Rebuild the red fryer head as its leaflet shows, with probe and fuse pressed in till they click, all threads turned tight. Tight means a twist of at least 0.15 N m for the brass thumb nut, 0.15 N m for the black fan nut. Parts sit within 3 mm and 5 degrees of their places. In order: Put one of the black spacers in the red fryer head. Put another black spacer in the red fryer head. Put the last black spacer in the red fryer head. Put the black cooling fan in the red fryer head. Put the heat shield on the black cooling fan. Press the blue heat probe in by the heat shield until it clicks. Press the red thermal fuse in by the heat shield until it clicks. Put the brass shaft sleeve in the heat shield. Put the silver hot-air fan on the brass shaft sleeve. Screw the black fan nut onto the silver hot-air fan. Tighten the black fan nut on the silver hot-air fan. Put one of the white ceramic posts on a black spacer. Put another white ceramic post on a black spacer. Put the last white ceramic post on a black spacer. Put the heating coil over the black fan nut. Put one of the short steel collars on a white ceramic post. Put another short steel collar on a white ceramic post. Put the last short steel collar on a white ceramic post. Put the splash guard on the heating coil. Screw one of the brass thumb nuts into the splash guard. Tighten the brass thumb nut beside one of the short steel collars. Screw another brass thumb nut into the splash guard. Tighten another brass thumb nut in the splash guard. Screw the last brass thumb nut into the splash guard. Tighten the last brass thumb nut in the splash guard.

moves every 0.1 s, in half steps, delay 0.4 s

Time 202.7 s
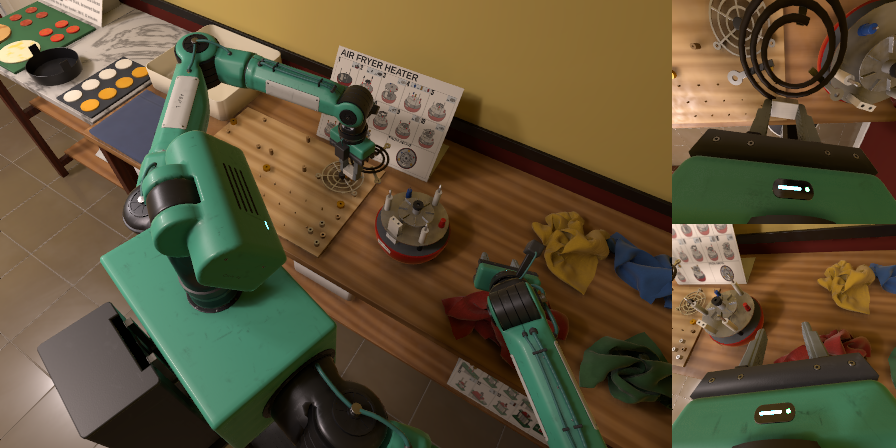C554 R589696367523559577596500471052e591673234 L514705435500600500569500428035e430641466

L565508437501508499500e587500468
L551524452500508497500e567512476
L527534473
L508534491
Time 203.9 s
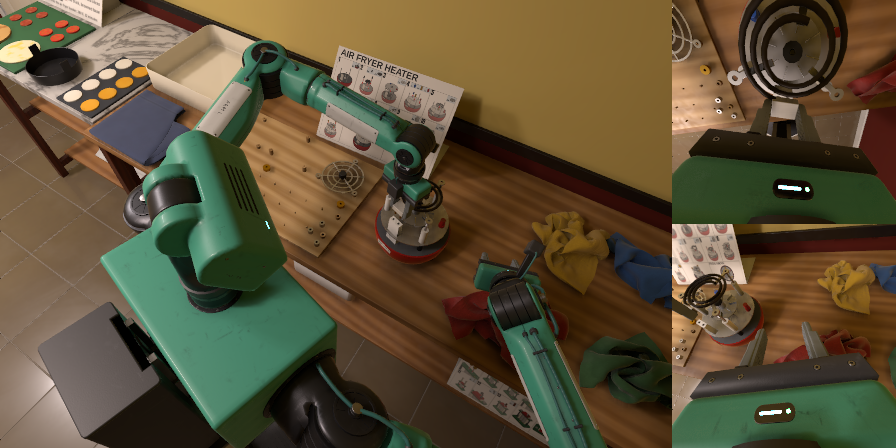C554 R589696367523559577596500471052e591673234 L541708410500600500561500421035e461641457

hold
hold
L497502500501502499500
L496506498501504499500
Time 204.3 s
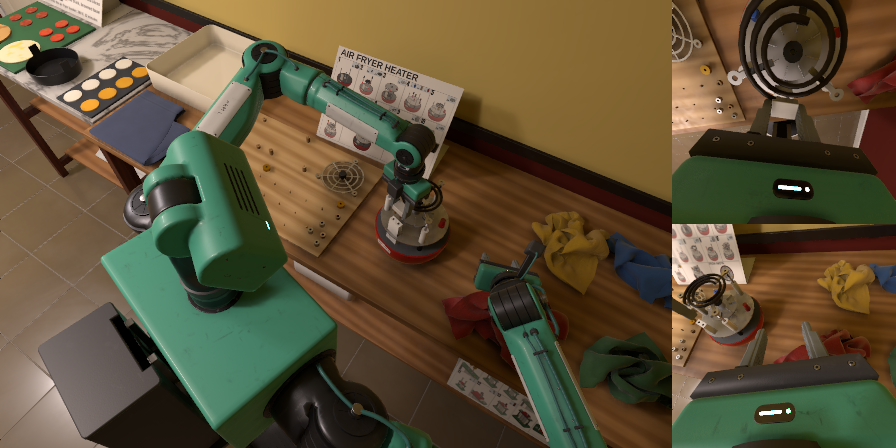C554 R589696367523559577596500471052e591673234 L540708410500600500561500421035e460641457

L496510498
L497510500
hold
L497500500
hold
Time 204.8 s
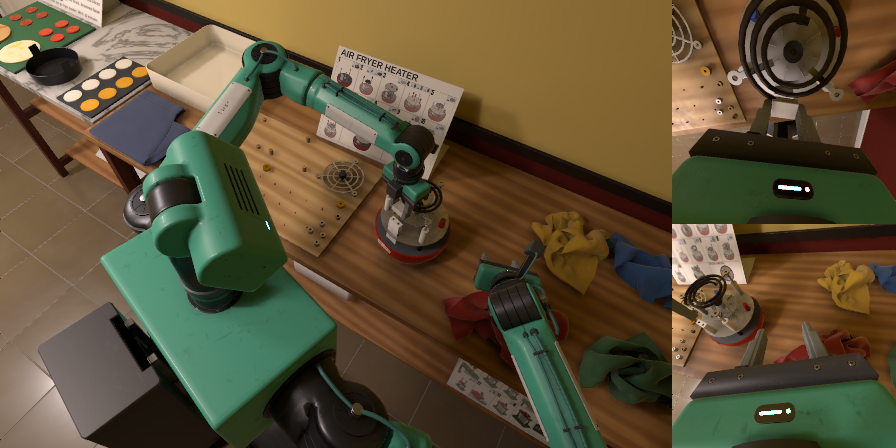C554 R589696367523559577596500471052e591673234 L540710410500600500560500420035e461642457

hold
L497512500
L497528500
L497530500
L497520500
